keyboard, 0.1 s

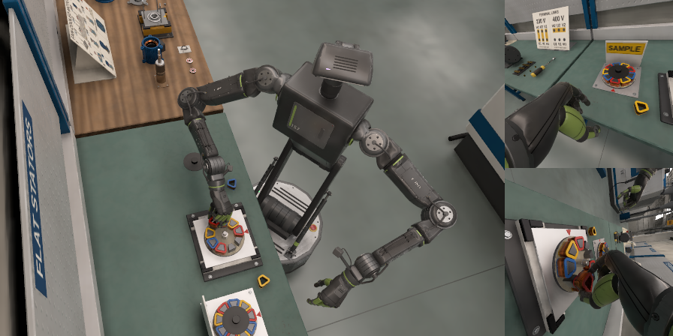R 41 1456 675, -36 85 -40, 75 1 -66, 20, tips 16 23 124, 15 71 125, 6 45 62, -11 43 56, -22 42 50. L 389 1408 402, -37 90 21, 49 0 87, 29, tips 15 -16 125, 15 -77 125, 6 -43 74, -10 -40 66, -21 -39 60. Base. Camera 1551, 11 84 53, 99 -12 0

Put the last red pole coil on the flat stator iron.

R> a1 x16 L> x1
